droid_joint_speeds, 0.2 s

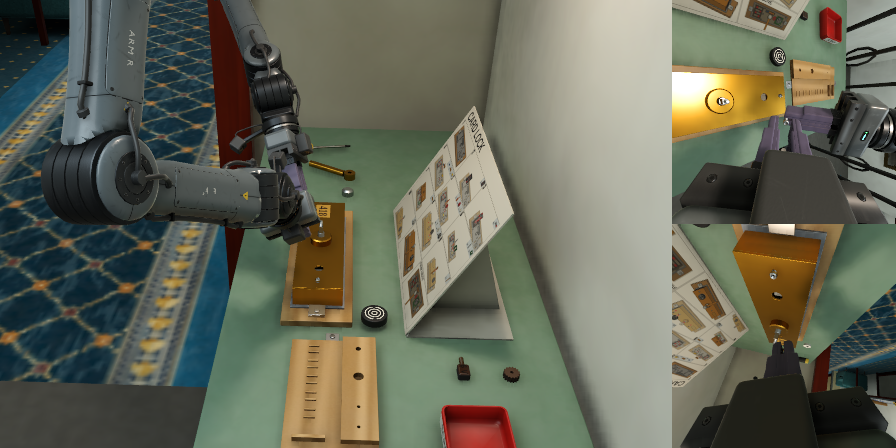R joints -5 42 -60 105 -16 -19 161, 219 -40 143, 20 66 -73, -93 -11 -36, 2. L joints -6 42 -64 112 -5 -26 71, 212 9 178, 28 -65 -71, -25 -76 60, 16. Torso joints 741. Base. Camera 288 -1109 849, -1 84 -54, 100 2 2

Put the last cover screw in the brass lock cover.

[-0.23, -0.10, 0.06, 0.04, 0.45, -0.02, -0.02, 1.00, 0.00, 0.00, 0.00, 0.00, 0.00, 0.00, 0.00, 0.83, 0.001, 0.000, 0.000, 0.00]
